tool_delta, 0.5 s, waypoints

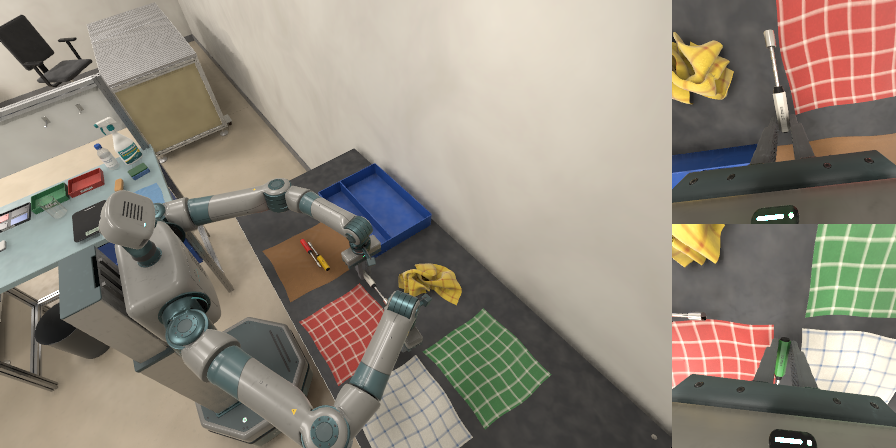R 61 1097 397, 0 100 0, 44 0 -90, 21. L -43 1095 660, 1 100 1, -86 1 -50, 21. Base. Camera 1150, -10 77 63, 99 13 0

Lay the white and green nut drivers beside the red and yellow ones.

R447391481500499568479 L402533481499500500479 B500500500
